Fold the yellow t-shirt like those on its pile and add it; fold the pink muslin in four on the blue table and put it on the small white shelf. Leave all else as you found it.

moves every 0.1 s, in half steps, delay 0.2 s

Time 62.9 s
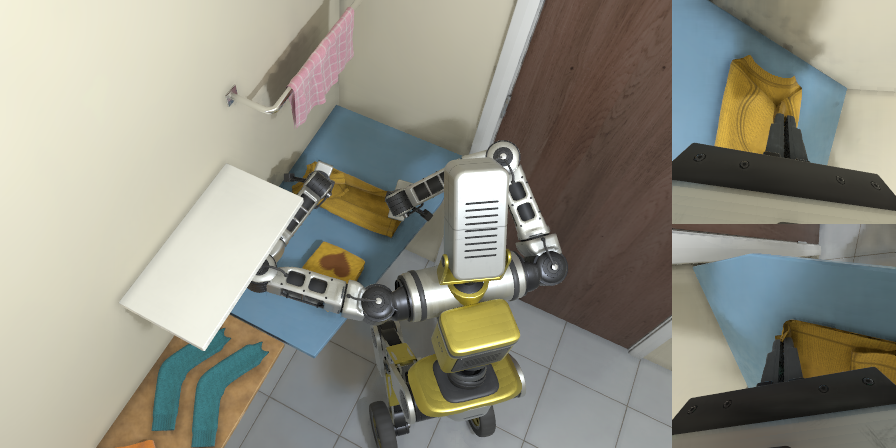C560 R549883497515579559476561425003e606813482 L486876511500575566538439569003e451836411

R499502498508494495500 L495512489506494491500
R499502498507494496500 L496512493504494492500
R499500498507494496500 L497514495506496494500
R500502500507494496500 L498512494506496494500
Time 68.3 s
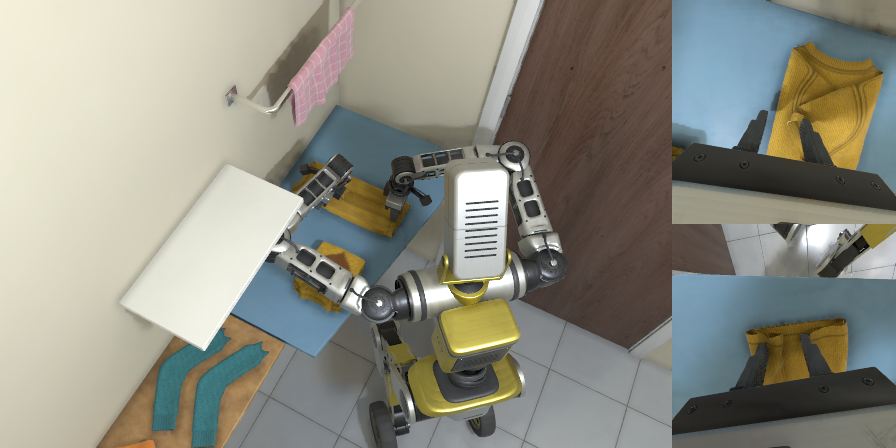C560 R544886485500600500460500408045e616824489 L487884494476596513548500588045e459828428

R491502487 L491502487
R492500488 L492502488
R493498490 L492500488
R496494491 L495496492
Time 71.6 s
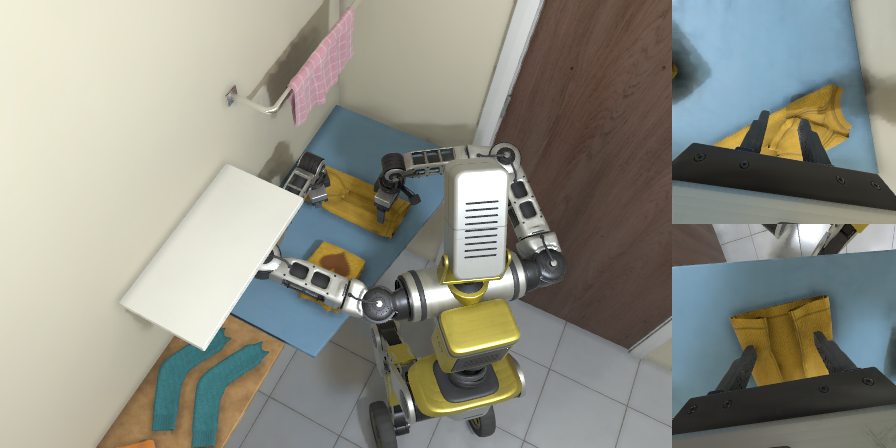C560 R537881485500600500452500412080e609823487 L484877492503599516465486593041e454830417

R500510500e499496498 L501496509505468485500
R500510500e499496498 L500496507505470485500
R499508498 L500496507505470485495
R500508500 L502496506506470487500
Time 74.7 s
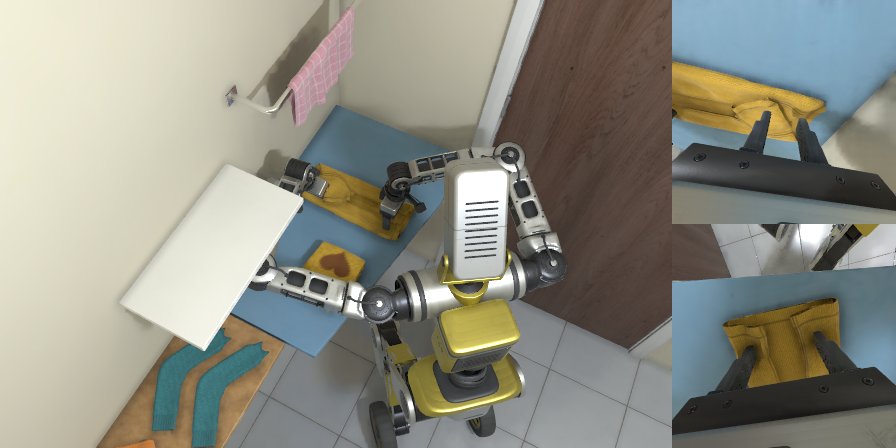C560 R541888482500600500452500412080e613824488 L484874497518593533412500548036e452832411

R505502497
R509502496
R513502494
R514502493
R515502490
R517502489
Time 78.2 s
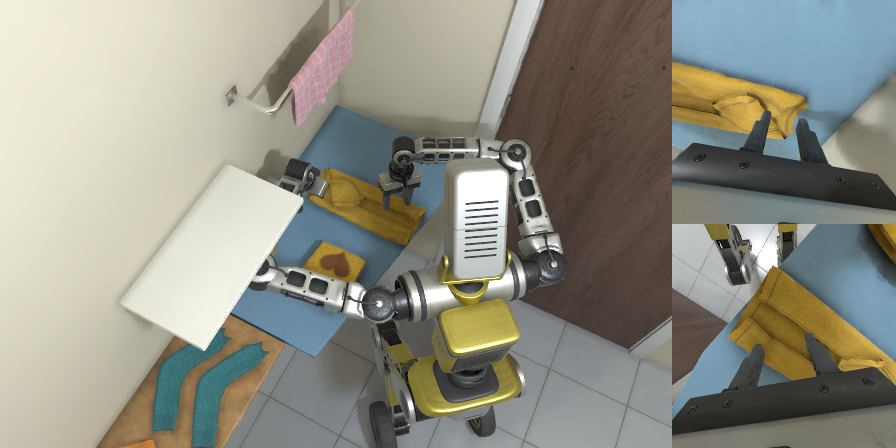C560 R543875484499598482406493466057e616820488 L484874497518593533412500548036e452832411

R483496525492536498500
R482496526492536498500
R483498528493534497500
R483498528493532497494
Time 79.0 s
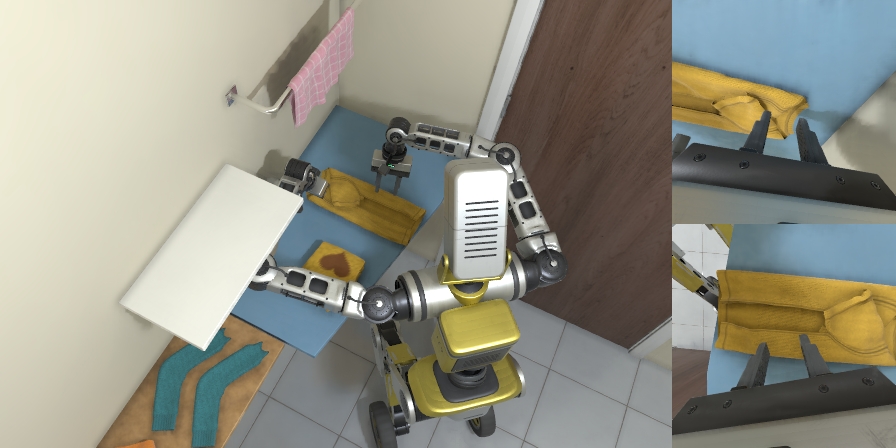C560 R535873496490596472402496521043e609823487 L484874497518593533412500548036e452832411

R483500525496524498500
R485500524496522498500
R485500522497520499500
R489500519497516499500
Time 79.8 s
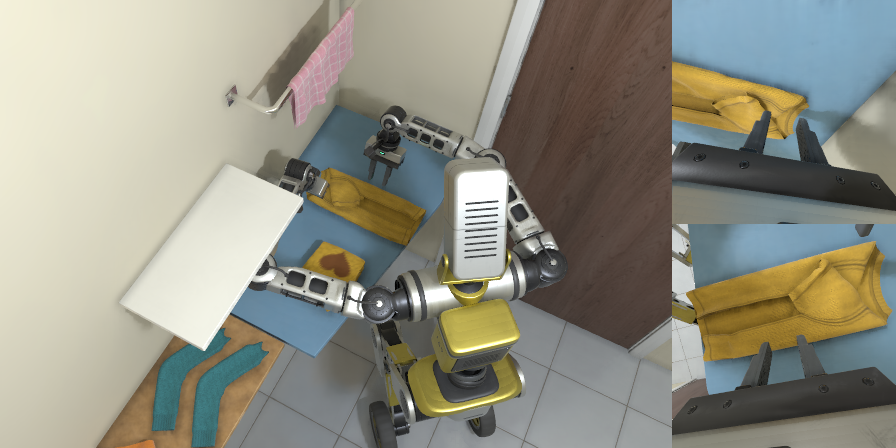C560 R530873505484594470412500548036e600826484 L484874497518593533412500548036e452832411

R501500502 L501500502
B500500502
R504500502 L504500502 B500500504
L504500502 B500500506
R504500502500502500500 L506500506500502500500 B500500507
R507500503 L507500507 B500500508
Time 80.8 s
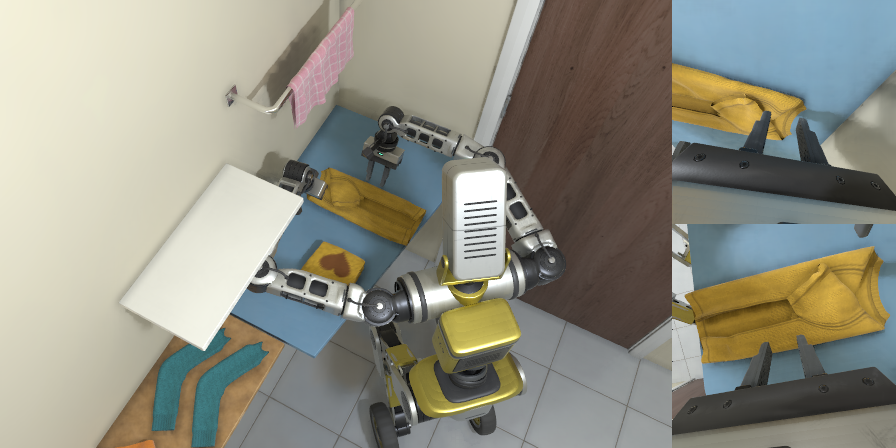C560 R528873504484594470412500547036e600826486 L482874496517593533411500546036e452832409

R519500511500506500500 L518500517500504500500 B500500516
R521500510500506500500e524490508 L519500518500506500500 B500500517
R524500511500506500500 L520500520500506500500 B500500518
R527498511500506500500 L524500522500506500500 B500500519
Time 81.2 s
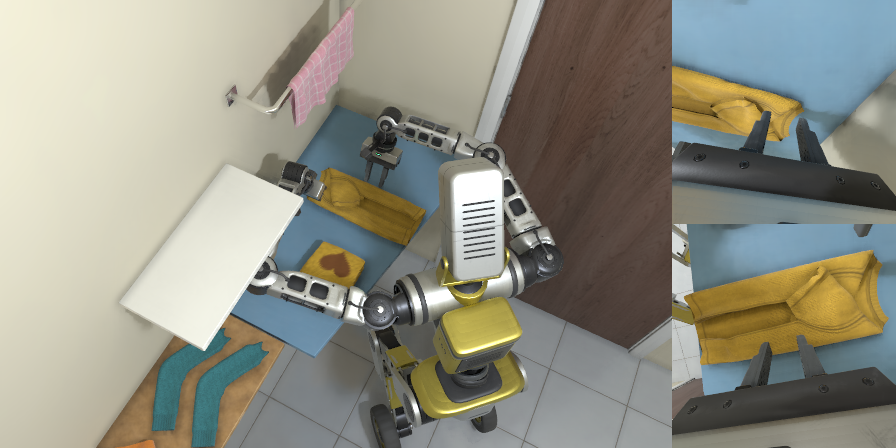C560 R527873504484594470411500546036e600826489 L481874495517593533411500545036e452831408

R528500513500506500500 L525500524500508500500 B500500520
R528500513500506500500 L526500526500508500500 B500500521
R530500514500508500500 L528500527500508500500 B500500522
R532500515500508500500 L528500527502508499500 B500500522
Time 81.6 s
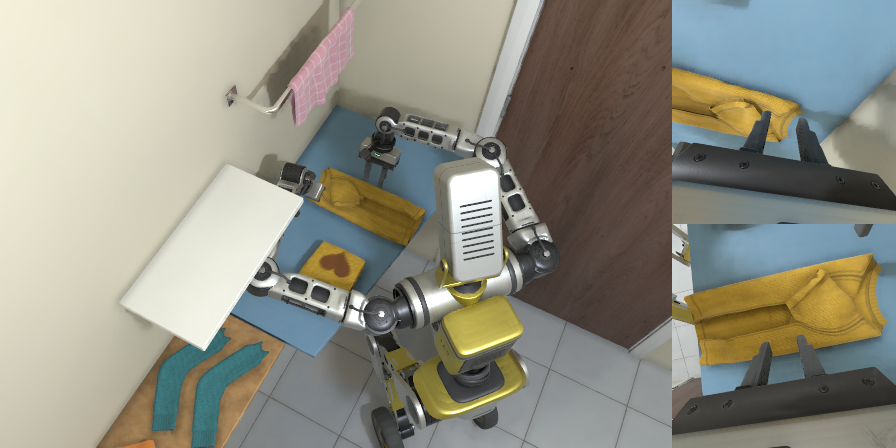C560 R526873504485594470411500545036e601824492 L481874494517593533411500545036e453830406

R533500517500508500500 L530500528503508501500 B500500523
R533500517500508500500 L531500530500508500500 B500500524
R534500516500510500500 L533500531500510500500 B500500525
R537500516500510500500 L533500531500510500500 B500500524
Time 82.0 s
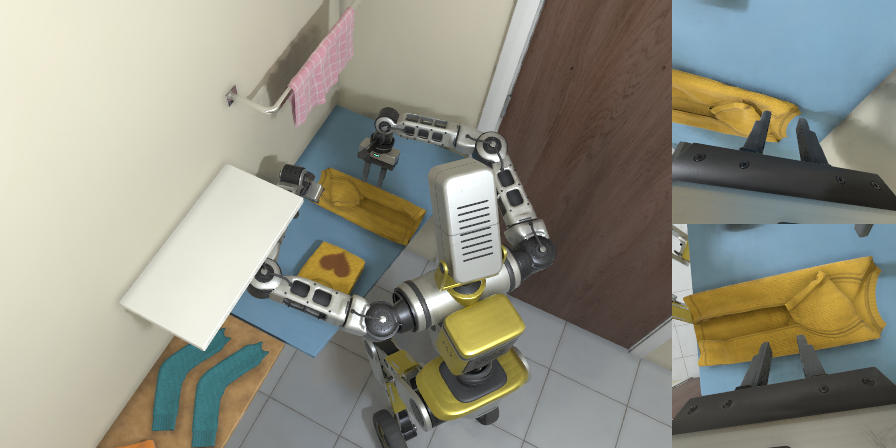C560 R525873503485594470410500544036e602823496 L480874493517593534410500544036e455830405

R537500516500510500500 L534500533500508500500 B500500525
R538500518500510500500 L534500533500510500500 B500500525
R536500519499510498500 L534500533500510500500e517492537 B500500525
R538498518499510498500 L534500533500510500500 B500500525
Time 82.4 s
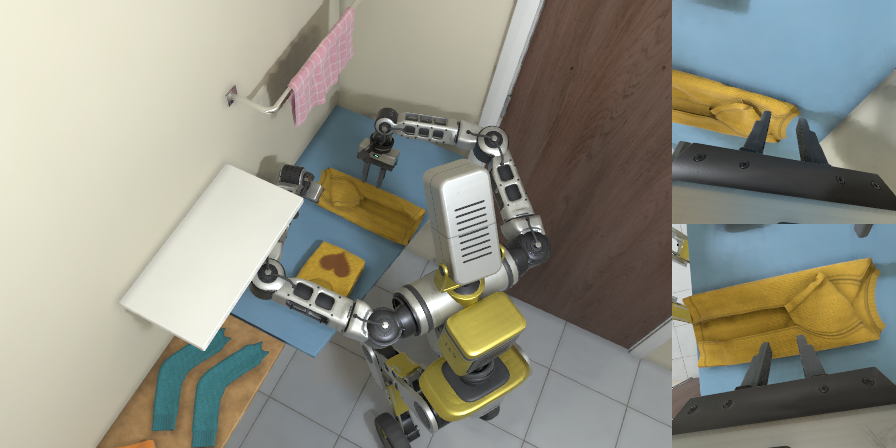C560 R525873503484594470410500544036e603823500 L480874493517593533410500544036e457829404

R538500518500510500500 L535500535500510500500 B500500525
R538500518500508500500e542494506 L534500533500510500500 B500500524
R536500519500508500500e541492504 L534500533501508502500 B500500524
R535500517500510500500 L534500533501508502500 B500500524
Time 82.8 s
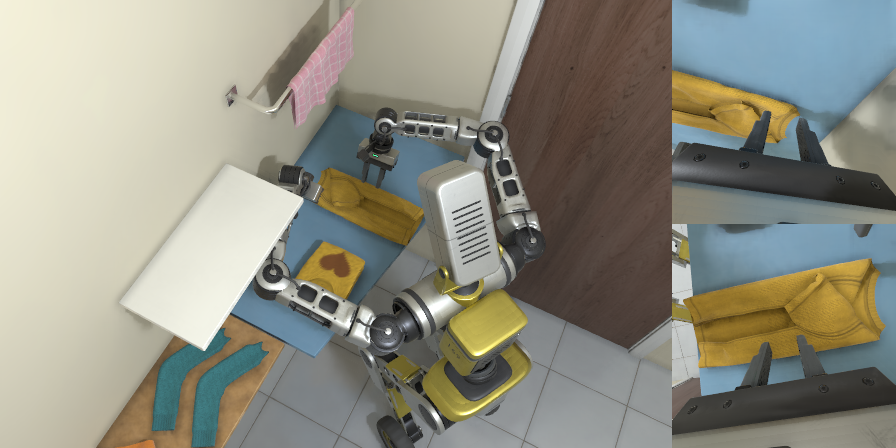C560 R525873503485594470410500544036e604822504 L479874493517593533410500544036e460828403

R537500516500510500500 L534500533500510500500 B500500523
R537500516500510500500 L533500531502510499500 B500500522
R535500517500508500500 L533500531502510499500 B500500522
R533500517500508500500 L531500530500508500500 B500500521
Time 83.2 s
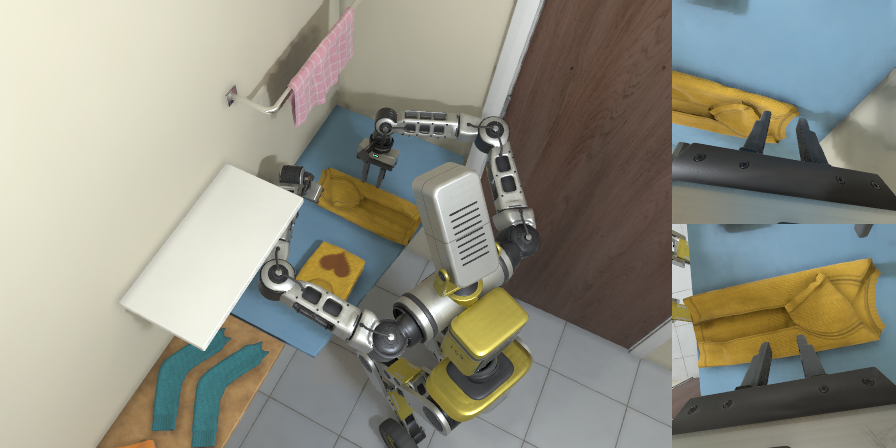C560 R525873503485594470410500544036e605821507 L480874493516593533410500544036e463828403

R532500515500508500500 L530500531500508500500 B500500520
R532500515500508500500 L529500529500508500500 B500500519
R530500514499508498500 L528500527500508500500 B500500518
R530500514499508498500 L526500526500508500500 B500500516
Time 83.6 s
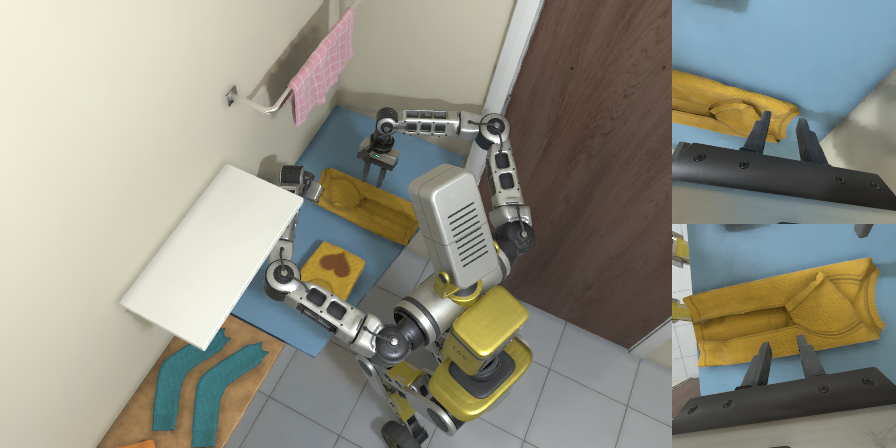C560 R525873503484594470410499544036e605822510 L480874493517593533410500544036e466829403

R528500513500508500500 L525500524500508500500 B500500515
R525500512500506500500 L524500522500506500500 B500500514
R522500512500506500500 L521500522500506500500 B500500513
R521500510500506500500 L519500518500506500500 B500500511
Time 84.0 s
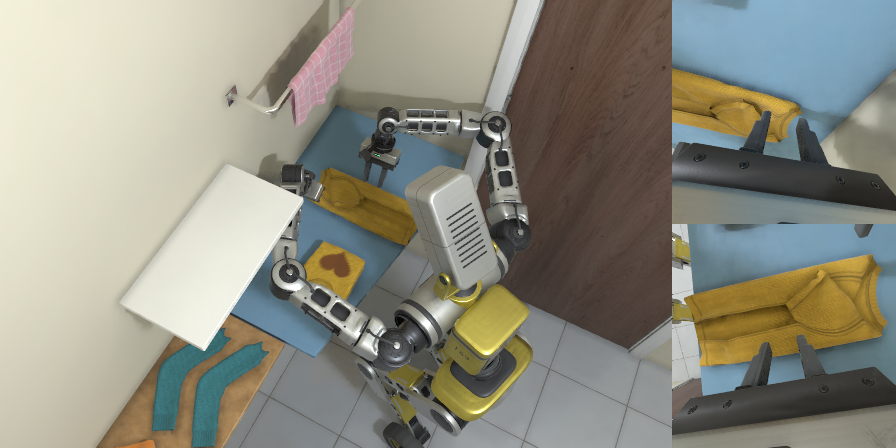C560 R526873503484594470411500545036e607822512 L481874494517593533411500545036e470829404

R521500510500504500500 L518500517 B500500509
R518500510500504500500e521494498 L517500515500504500500 B500500508
R514500507500504500500 L513500513501504502500 B500500507
R512500504 L512500511 B500500505
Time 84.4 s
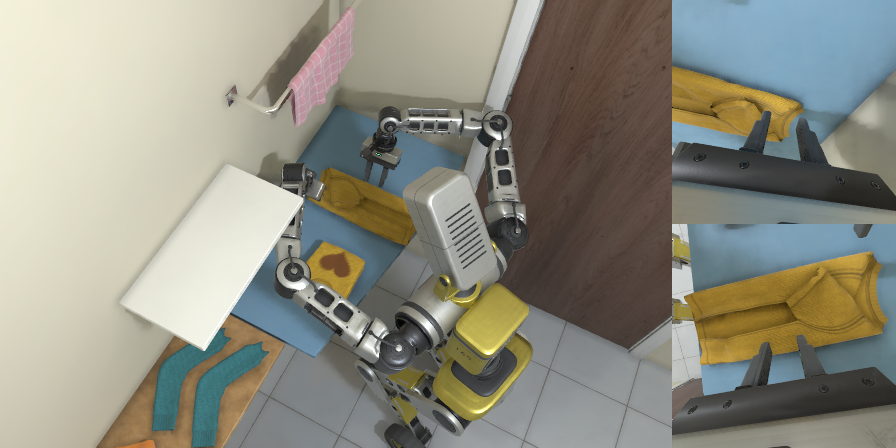C560 R527873504484594470411500546036e608823514 L482874495517593533411500546036e472829405

R511500505500502500500 L509500511500502500500 B500500503
R508500504500502500500 L507500507
R507500503 L506500506500502500500
R506500501499502498500 L505500504
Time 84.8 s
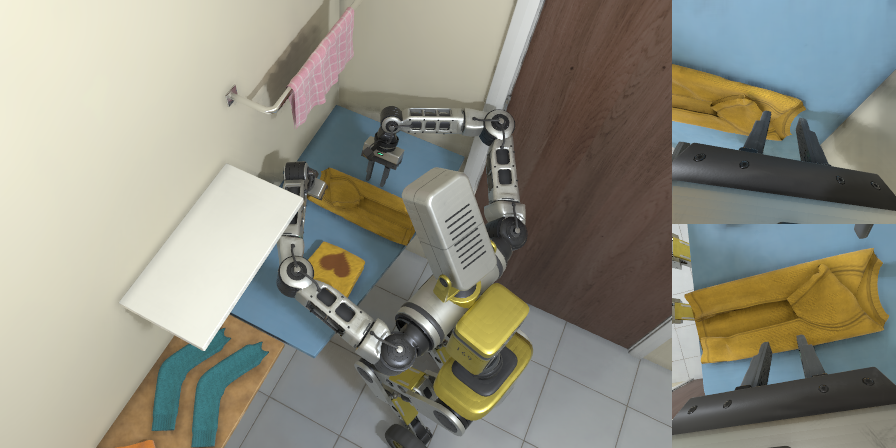C560 R528873505484594470412500547036e609822514 L483874496517593533411500546036e474830406

L502500503
R501500502
hold
hold
hold
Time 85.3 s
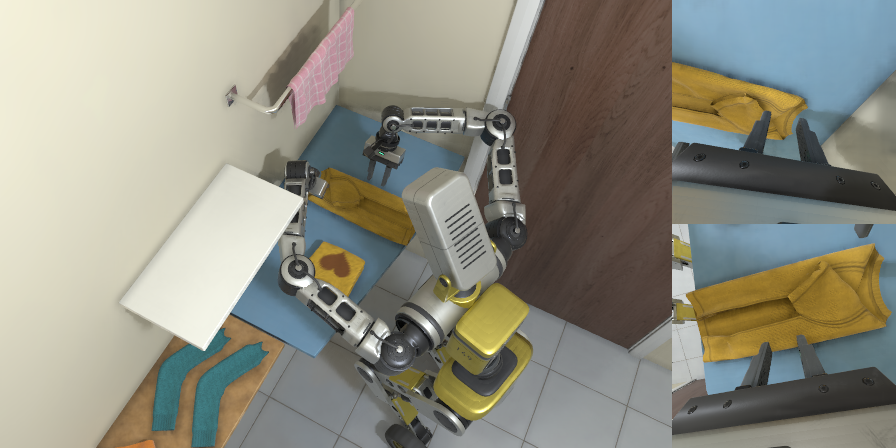C560 R529873505484594470412500548036e610822514 L483874497517593533412500547036e475830407

R487500506 L500502500
R473500513498500501500 L501506502
R464502519 L499510503502500499500
R459502522498500501500 L501510502
R455502522497500502500 L500508500502500499500
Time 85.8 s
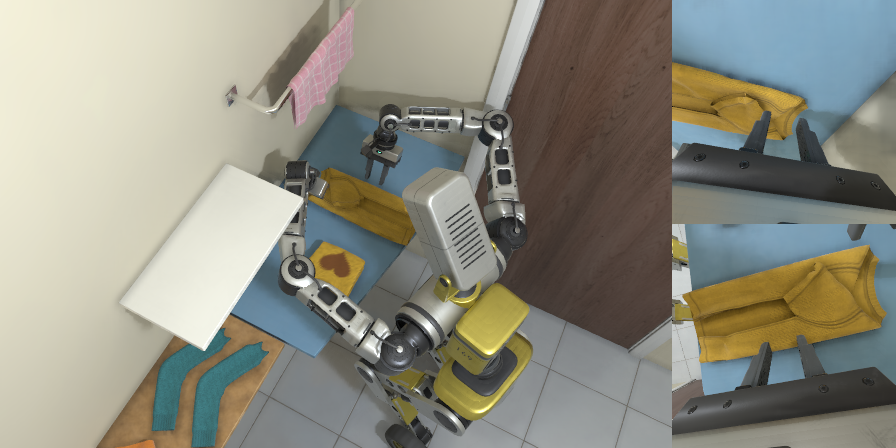C560 R527873506484594469412501548036e607823514 L484875497517593533412500547036e475830407

R453504524 L499510503502500499500
R452506525497500502500 L499512503
R450508526 L502514503502502499500
R453510526498502504500 L502514503503502498500
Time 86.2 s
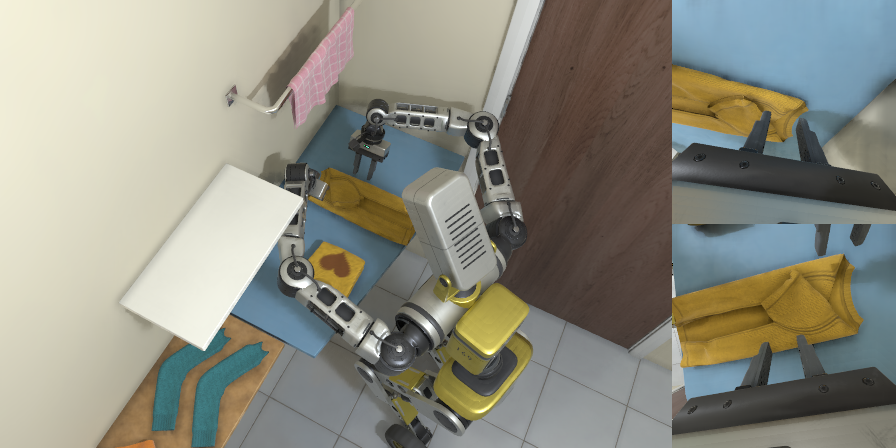C560 R519874510483593467412501547036e597824514 L484877497518592534412500547036e474831406

R455510522 L501512502
R458510520498500504500 L499510503502500499500
R460512519 L499510503502500499500
R467520519 L501512502502500499500
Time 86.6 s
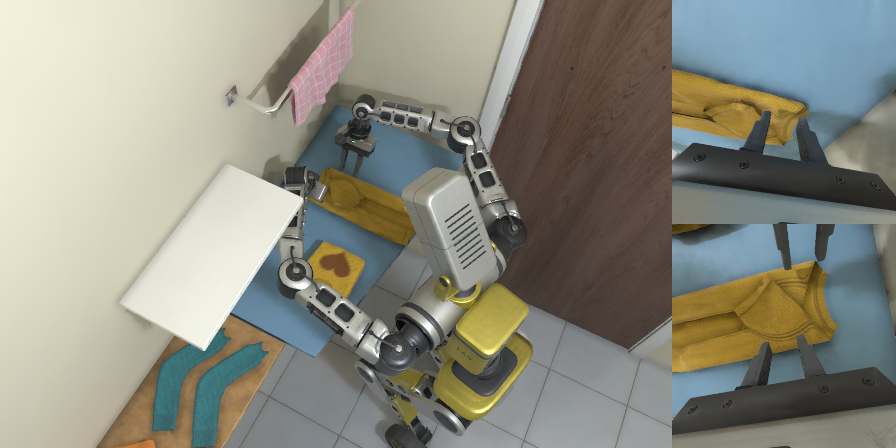C560 R507876517481592465412500548036e586827511 L484880498519592535412500548036e474833406

R471526514 L501510502502500499500
R476528511 L501508502
R481526508 L501508502502500499500
R489522505 L501512502
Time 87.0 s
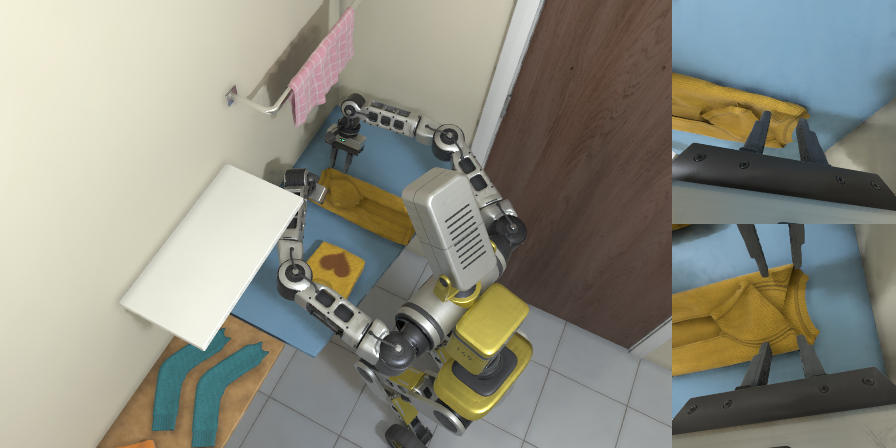C560 R501879520480591464412500547036e575831508 L484882498520591536412500548036e473835406

R497520502 L500516500
R500516500 L500514500
R500510500 L500512500
R500508500 L500508500
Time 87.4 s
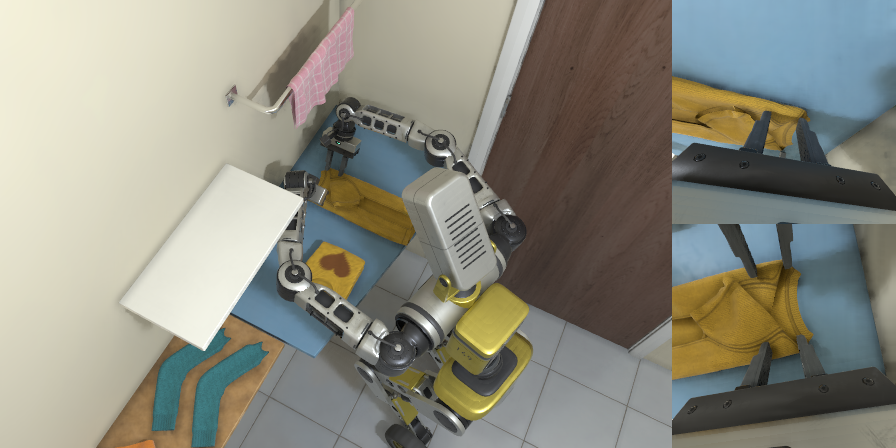C560 R497885521480591464412500547036e571834506 L484884498520591537412500548036e473836406

R500508500 L500508500
R501506502 L500506500
R500504500 L500506500
R500504500
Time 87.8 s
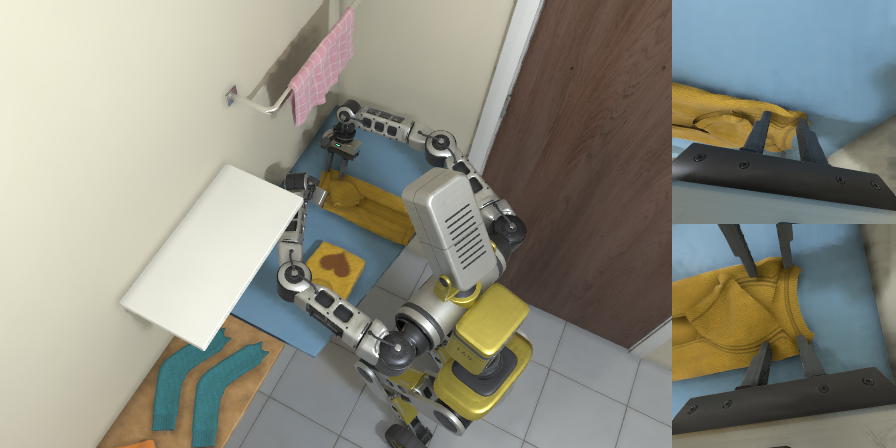C560 R497887521480591465412499548036e572835506 L484886498520591537412500548036e473837406

hold
hold
R503504498499500498493 L503504498500500500492
R507504496499500498490 L508504495500500500490
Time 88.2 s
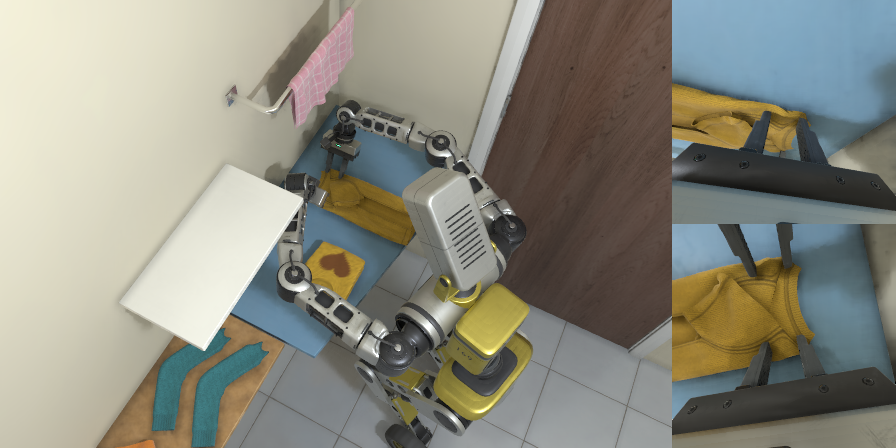C560 R497887521480591465412499548036e572835507 L484887499520590537412500548036e473837406

R507504496500500500500 L508504495498500501496
R508504497500500500492 L507504496498500501492
R508504497500500500500 L507504496
R506504498500500500496 L505504497500500500496
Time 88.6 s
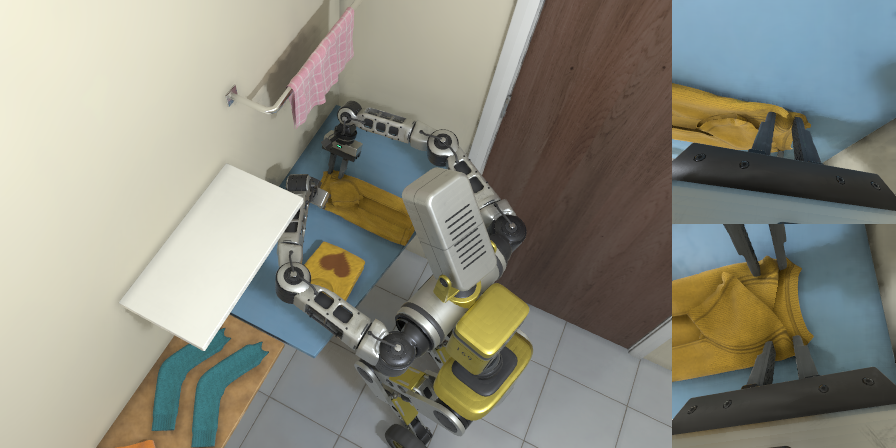C560 R498887521481591464412500548026e573835507 L485887498520591537412500548024e472837405

R506504498 L507504496
R506504498500500500495 L506504498499500498495
R508504497e511494505 L506504498
R505504497e507492503 L506504498
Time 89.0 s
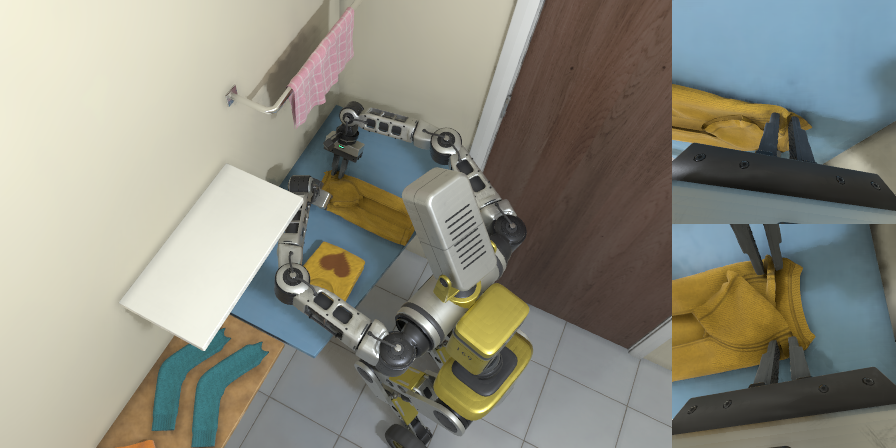C560 R500887520480591464412500548010e575835509 L487887497520591538412499548009e472837404

R503504498 L505504497
hold
hold
R501504502500500500497 L500504500500500500497
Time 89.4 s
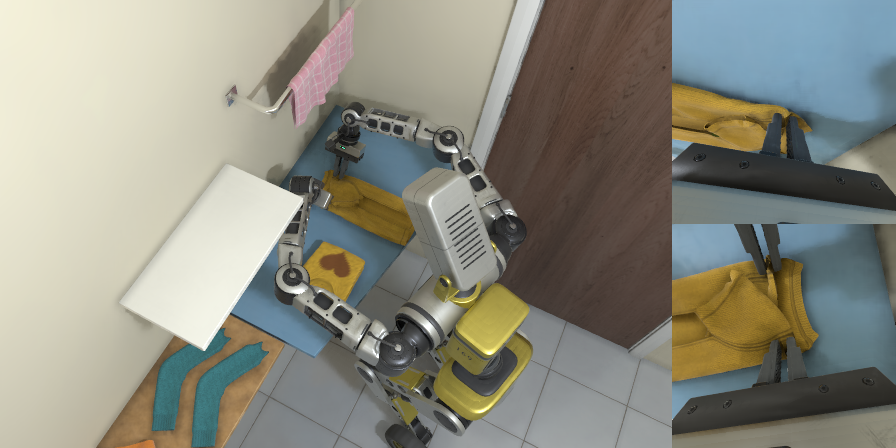C560 R501887519480591464412500548010e577834509 L487887497520590537412500548009e472837404

hold
R500504500
L500504500498500501503
hold
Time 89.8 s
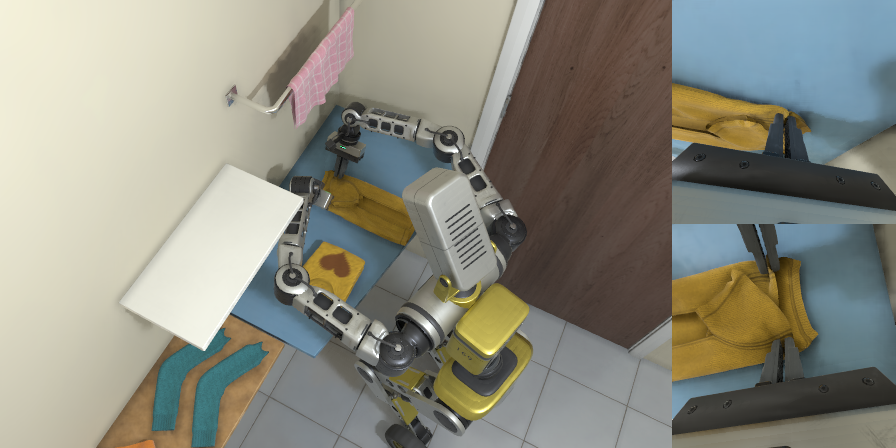C560 R501887519480591464412499548005e577834509 L487887497520590538412500548004e471837404

hold
L500504500499500498495
hold
hold
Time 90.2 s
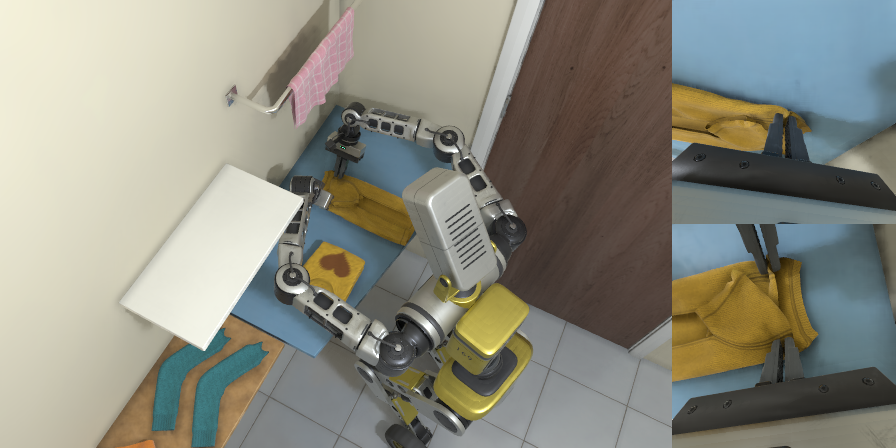C560 R501887519480591464412499548005e577834509 L487887496520591537412499548005e472837404

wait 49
R500500500 L502498499
R502494499 L502494499
R503490498 L502490499
R503486498 L503486498
R504484499 L505484497501500502500
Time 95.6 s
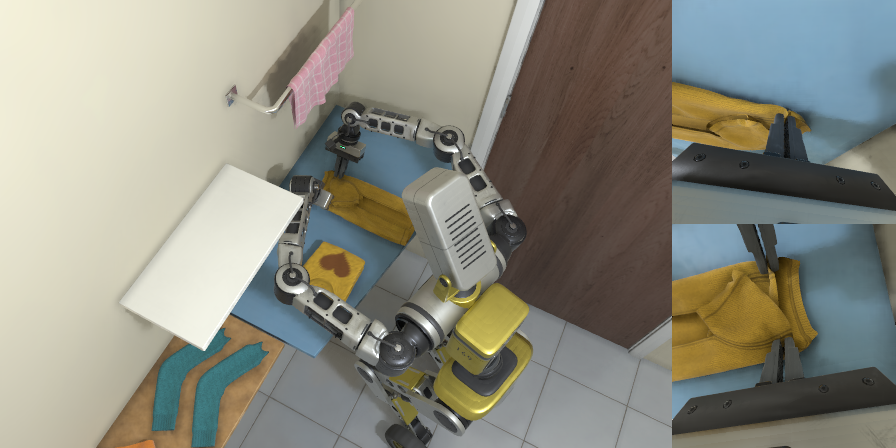C560 R501887519480591464412500548005e578833509 L488886496520591537412500548003e472836404

R505482497501500502500 L507482496502500503500
R507480496502500503500 L508480497502500503500
R508478495503500505500 L509480496503500505500
R511478495504500507500 L510478493503500505500
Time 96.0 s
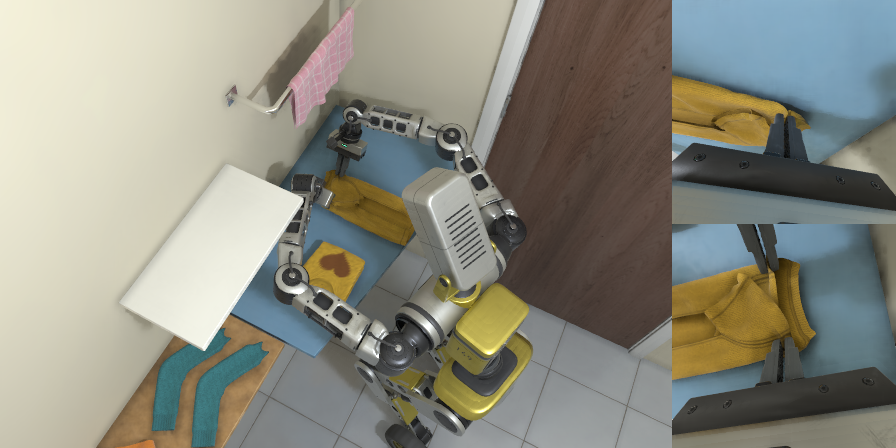C560 R502884519480591464412499548005e579831510 L488884496520591538412499548003e471834403

R511480495504500507500 L510478493503500508500
R508486497
L502496499
L500500500
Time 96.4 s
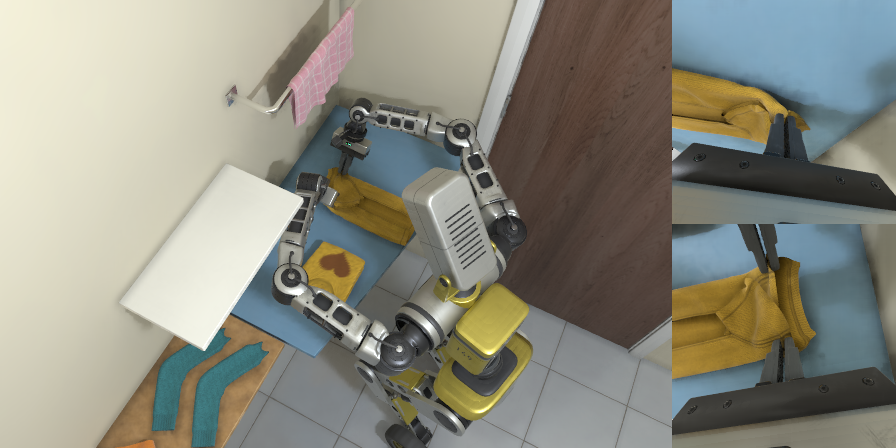C560 R504879517476591467412494548005e585829512 L491878495515590540412494547003e471831401

hold
hold
R505492497501500502500 L505492497501502502500
R510484493503500505500 L508484495503502505500
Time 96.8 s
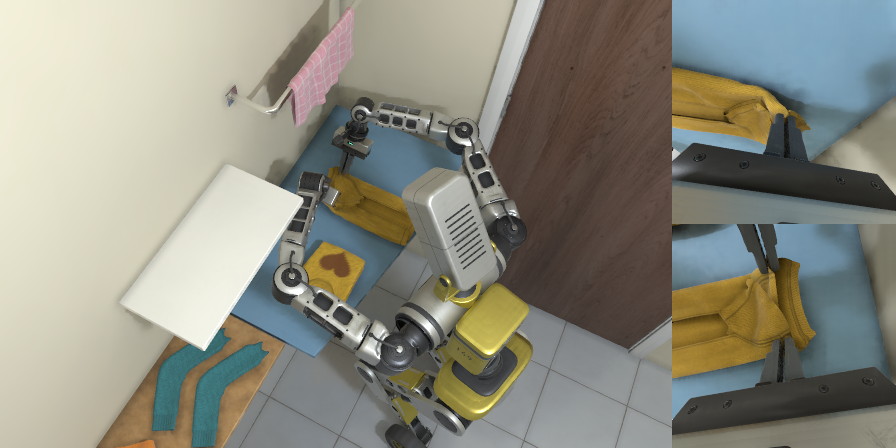C560 R504878517475591467412493548005e586828512 L491878494515591540412493547003e471830401

R513478494503500508500 L512478492504500507500
R514478493503500508500 L516478492504500507500
R516478492503500505500 L516478492504500507500
R516478492504500507500 L518480491503500508500
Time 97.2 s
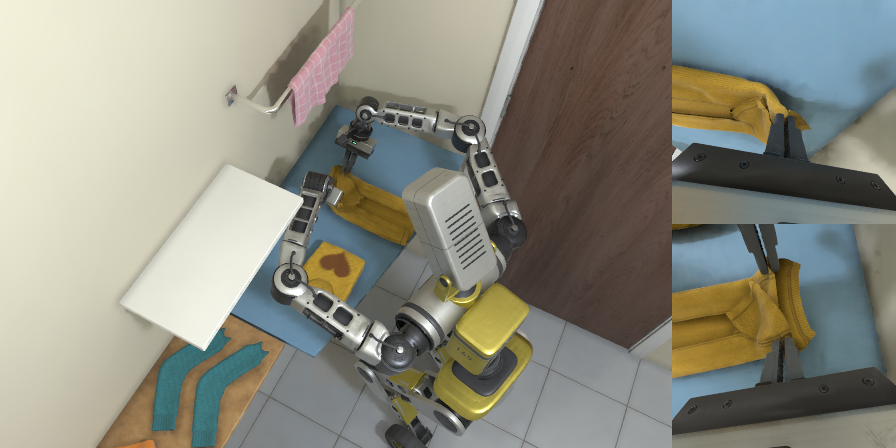C560 R506875516472591469413489548005e590827513 L493875493512590542413489548003e471828400

R518480491504500507500 L518480491502500506500
R519482490502500506500 L518480491503500505500
R518482491502500506500 L519480490504500507500
R519482490504500507500 L519482490504500507500
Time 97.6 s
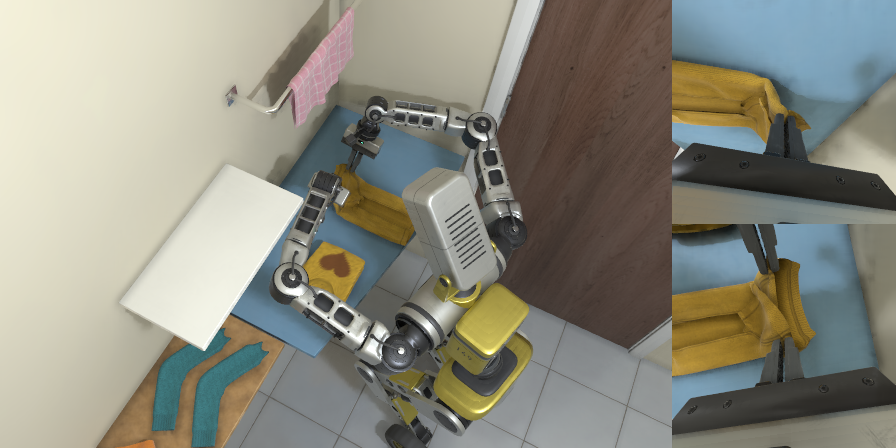C560 R510870514467590472413484547005e597825514 L497870491508590544413484547003e471824399

R519484490504500507500 L519486490503500508500
R517484489503500505500e531490499 L517486489502500506500
R518488491503500505500e528490499 L517488489503500505500
R516490492503500505500 L515490490503500505500
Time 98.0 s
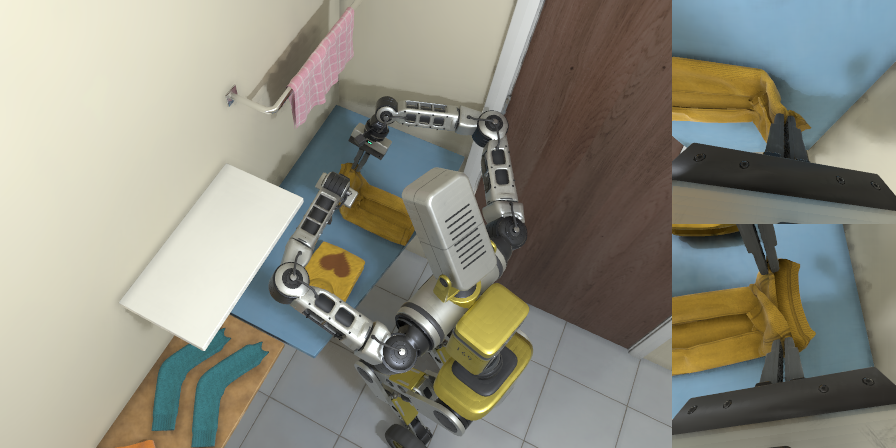C560 R514867512463589474414478547005e605824514 L501866489503588547414478547003e471821397

R513494494501500504500 L514492493
R509494496 L509494496501500504500
R506496498501500502500 L505496497
L502500499
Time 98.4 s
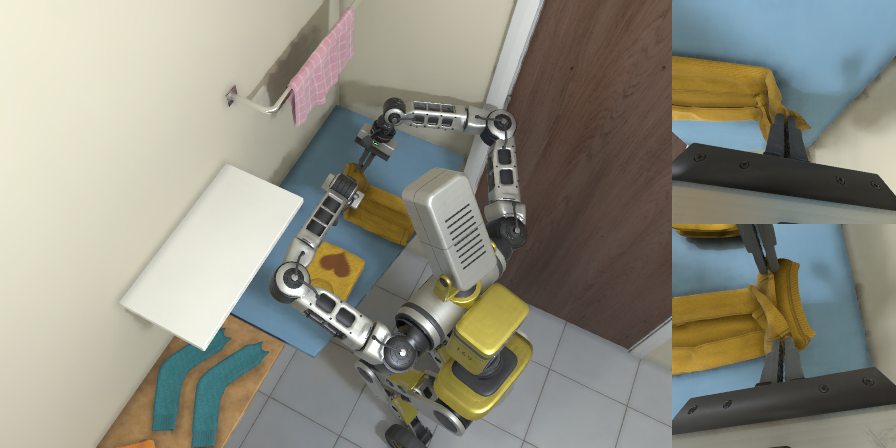C560 R517865510460588475415475546005e610822514 L504864487500588548415475546003e472818396

hold
hold
hold
hold
hold
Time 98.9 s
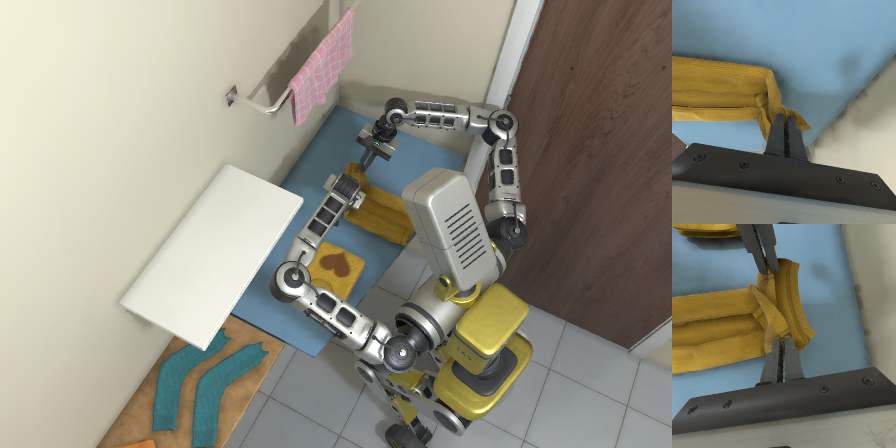C560 R518864510460588476415474546005e611822514 L505864487499588548415474546003e472817396

R498500501 L498500501 B499500500
R495500503 L495500503 B497500500
R493500507 L493500507e503496501 B495500500
R489500509 L489498509 B493500500
R489500512 L489498512 B492500500
R487498513 L487500513 B490500500
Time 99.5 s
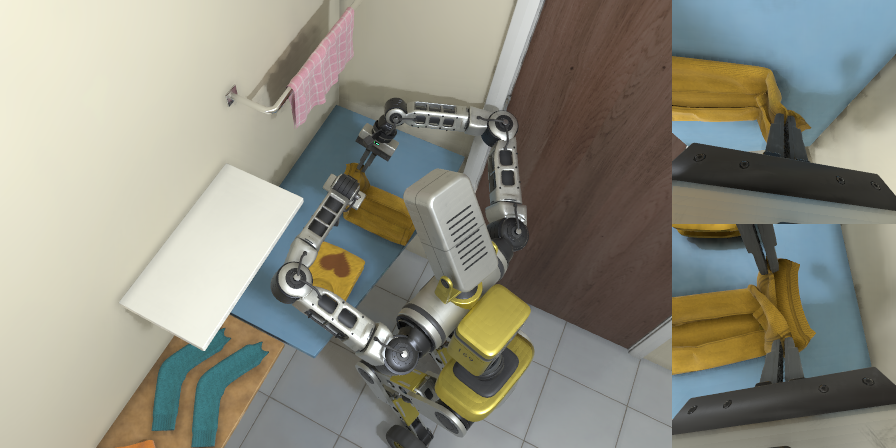C560 R517864510460588476415474546005e611823513 L504864487499588548415474546003e473817396

R484498515 L484502515 B489500500
R482500517 L482500517 B487500500
R479502519 L480500518 B486500500
R480500520 L479500519 B485500499
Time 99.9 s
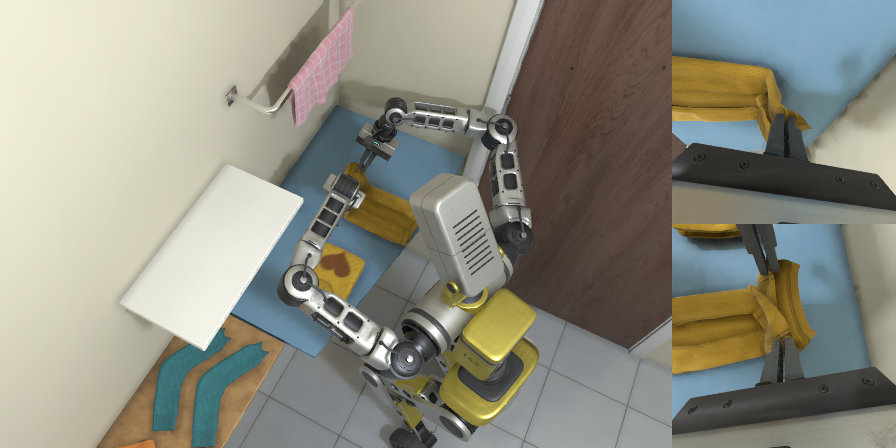C560 R517864510460588476415474546005e610823511 L504864487499588548415474546003e477818394

R478498521 L475500521 B485500499
R477500523 L477500523 B484500500
R477500523 L477500523 B484500500
R477500523 L477498523 B484500500
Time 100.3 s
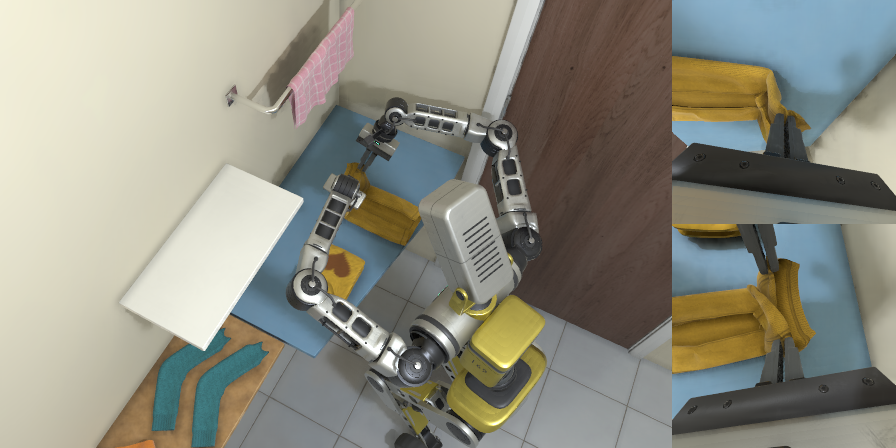C560 R518864510460588476415474546005e610823506 L505864487500588548415474547003e482820393

R477500523 L477500523 B484500500
R477502523 L477500523 B483500500
R477500523 L478500521 B484500500
R477498520 L480498520 B485500500
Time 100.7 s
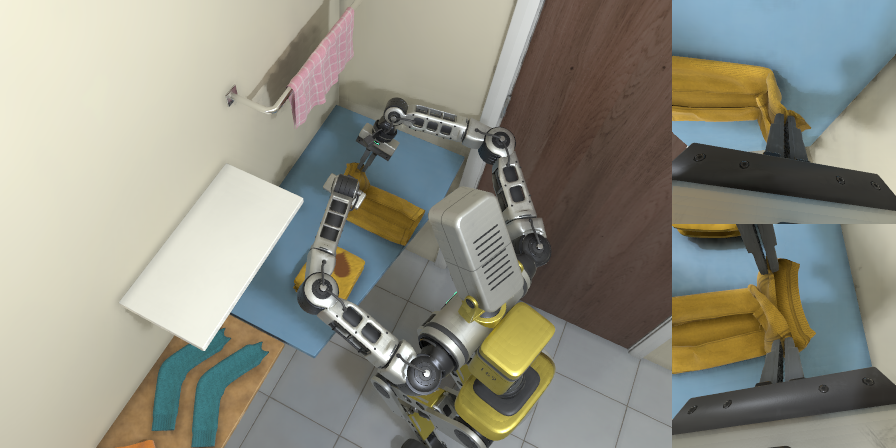C560 R518865510460588475415474546005e608824500 L505864487500588548415474547003e488821391

R479500519 L477500520 B486500500
R480500518 L480500518 B487500499
R485500517 L484500515 B488500499
R485500514 L485500514 B489500500
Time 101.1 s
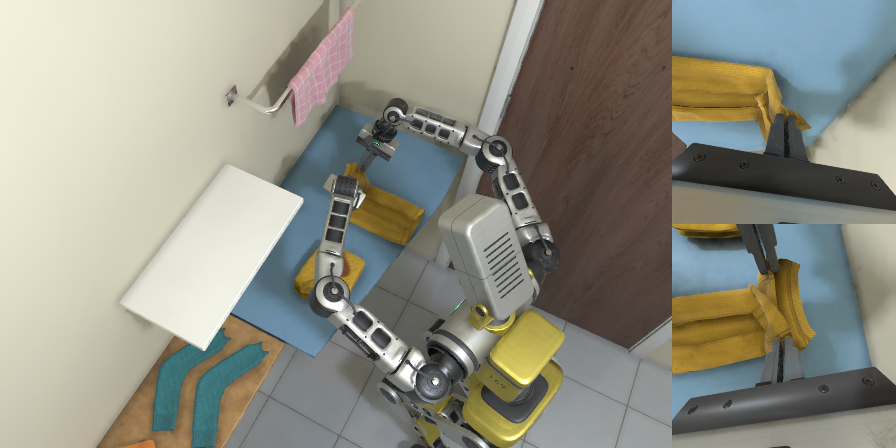C560 R518864510460588476415474546005e605825494 L505864487500588548415474547003e495823390

R486500512 L487500513 B491500500
R489500509 L489500509 B493500500
R492500510 L491500508 B494500500
R494500506 L494500506 B496500500
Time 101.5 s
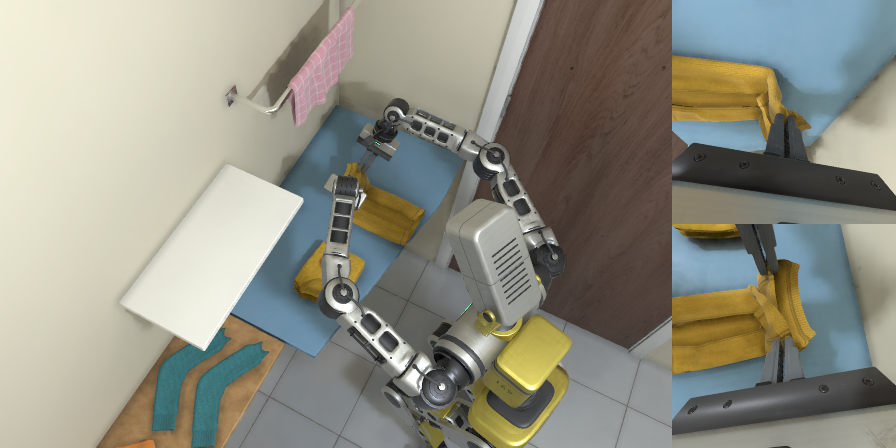C560 R518864510460588476415474546005e603826489 L505864487500588548415474547003e500824389

R497500502 L497500502
hold
hold
hold
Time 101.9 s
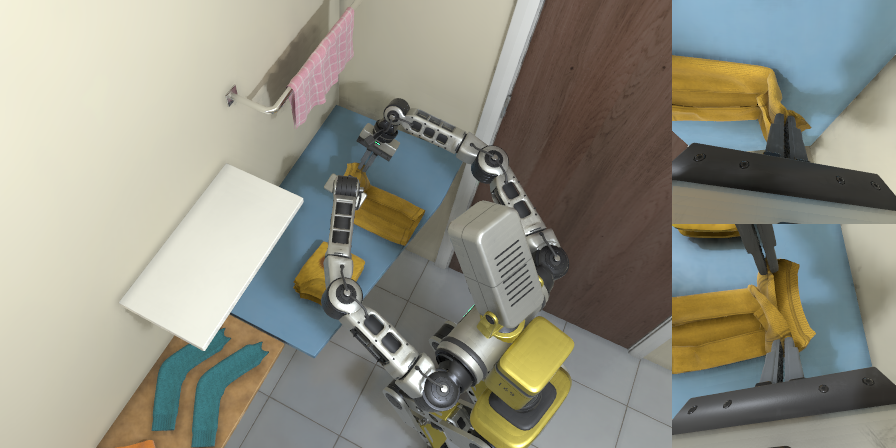C560 R518864510459588476415474546005e602826487 L505864487500588548415474547003e502825389

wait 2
R502498499501500502500 L503498498501500502500
R505494497502500503500 L505494497502500503500
R507490496503500505500 L508492495503500505500
R508490495503500505500 L510492493503500505500
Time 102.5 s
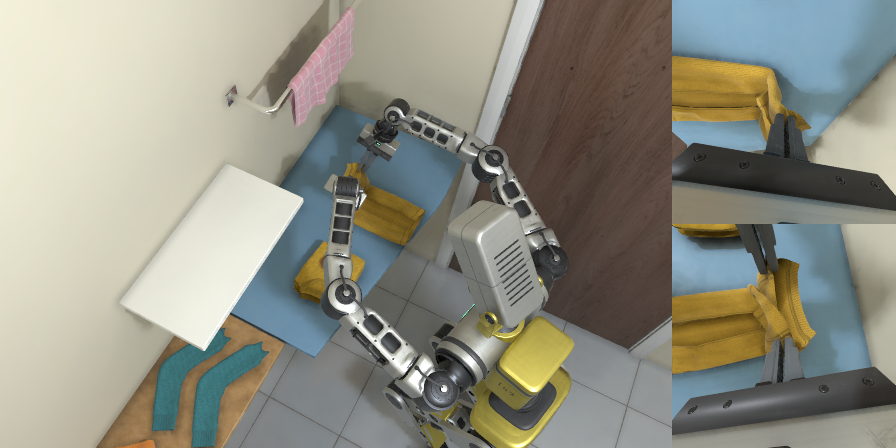C560 R518864510459588476416473546005e602826487 L505864487499587549416473546003e502825389

R508490495503500505500 L510490493504500507500
R508490495503500508500 L508490495504500507500
R507492496502500506500 L508492495502500506500
R505494497502500503500 L507494496501500504500
